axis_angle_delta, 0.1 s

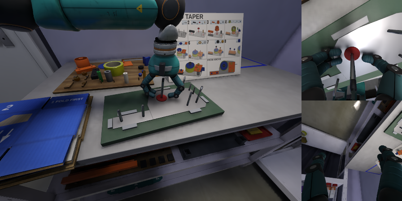R 344 -250 275, 32 -12 -94, 35 94 0, 126, tips 0 -75 146, 12 74 147, -12 74 147. L 458 141 29, 0 -1 -100, 26 -96 1, 43, tips 0 31 129, 12 -30 131, -12 -29 131. Base. Head 28 40. Camera 183 40 253, 68 36 -64, 47 -88 0

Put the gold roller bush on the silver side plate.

right position: 0.0 0.0 0.0
left position: 0.0 0.0 2.5; gripper: 4.3; thumb: 0.0 0.0 0.0; index: 0.0 0.0 0.0; middle: 0.0 0.0 0.0
base: 0.0 0.0 0.0
head: 0.0 -0.1
